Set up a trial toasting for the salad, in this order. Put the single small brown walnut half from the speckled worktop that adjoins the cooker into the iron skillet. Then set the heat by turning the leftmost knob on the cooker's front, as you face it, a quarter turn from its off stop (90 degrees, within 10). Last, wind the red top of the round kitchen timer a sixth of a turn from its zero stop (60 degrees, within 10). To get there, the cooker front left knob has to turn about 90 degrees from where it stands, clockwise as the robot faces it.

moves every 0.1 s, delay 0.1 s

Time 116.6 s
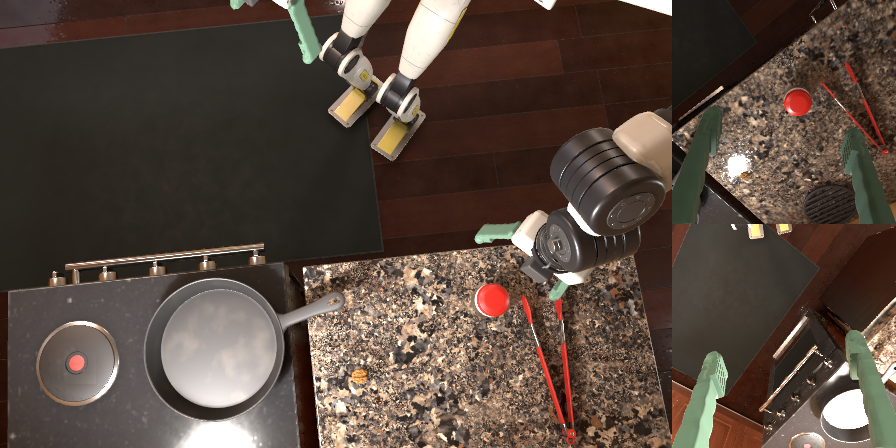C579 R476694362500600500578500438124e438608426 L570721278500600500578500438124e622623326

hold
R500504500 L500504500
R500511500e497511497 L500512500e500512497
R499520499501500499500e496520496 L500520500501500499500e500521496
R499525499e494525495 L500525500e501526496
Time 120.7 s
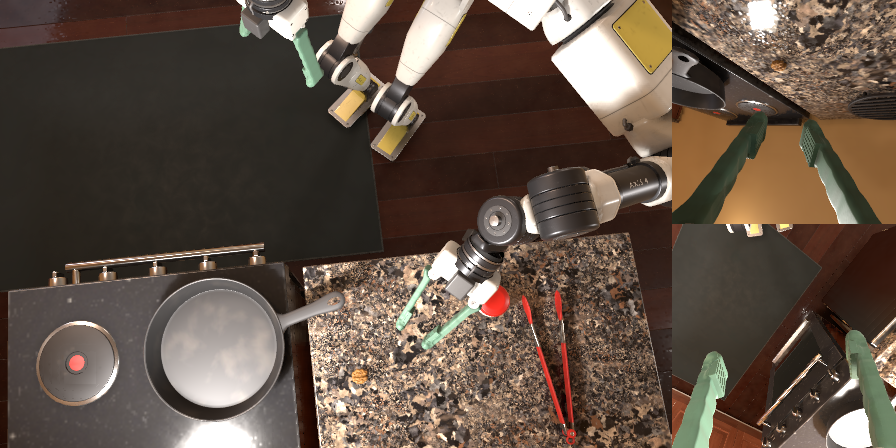C579 R476714362500600500578500438124e434630423 L531746250453563438581503441036e637718315

L491505495508497494500e467493478
L491503495508497495500e475483482
L493503496507497496500e483477487
L494503495506498496500e485475489
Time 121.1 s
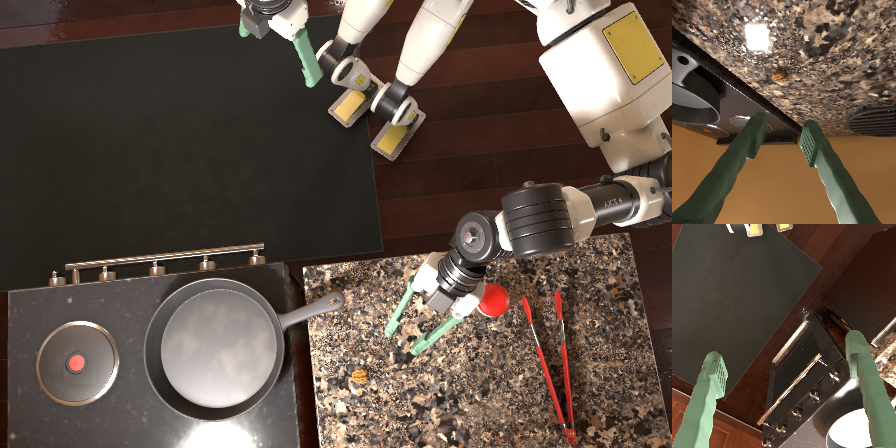C579 R476714362500600500578500438124e434629423 L527748248460573444583503445036e623716306

L494504495506498496500e485476490
L493504495507498496500e482475490
L492504494508498495500e479471490
L492505494509497494500e476472490
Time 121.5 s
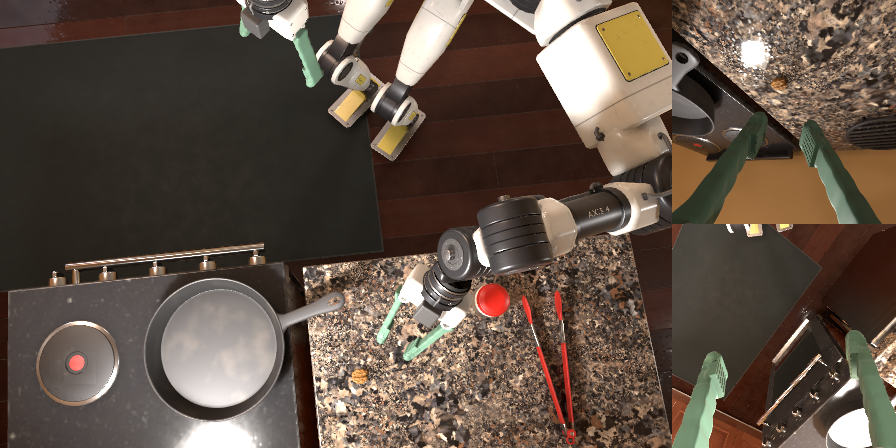C579 R476714362500600500578500438124e434629423 L524750246467581451585503448036e617705302

L491505494509497494500e471473490
L489508492512496493500e464469490
Re499499500 L486508490514496492500e453465491
L485507490514496491500e447466494
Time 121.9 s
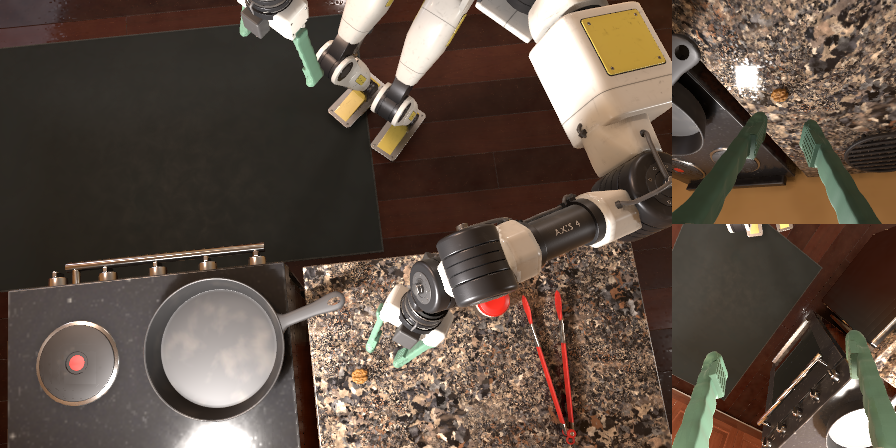C579 R476714362500600500578500438124e434630423 L519752242477591464588503453036e604692297

L487508491513496491500e443472497
L488507491511496492500e444476501
L490506492510496493500e442482504
L493503494507497495500e455489505
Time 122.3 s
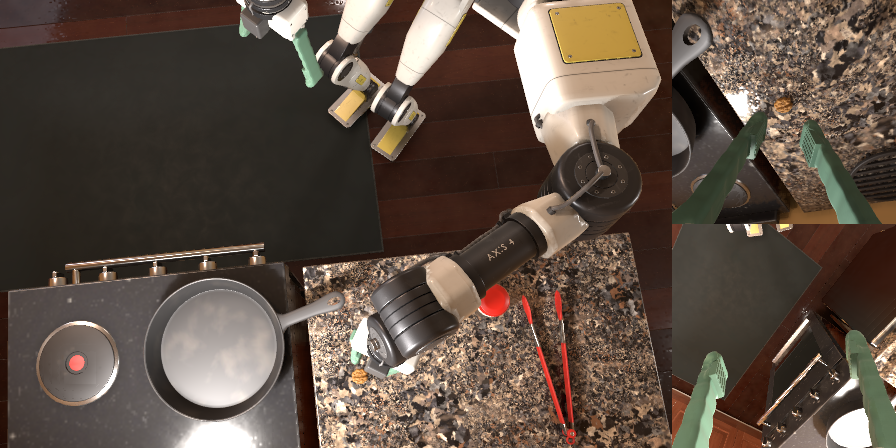C579 R476714362500600500578500438124e434629423 L513756238491598482591501458036e579679296

L496500497
hold
hold
hold
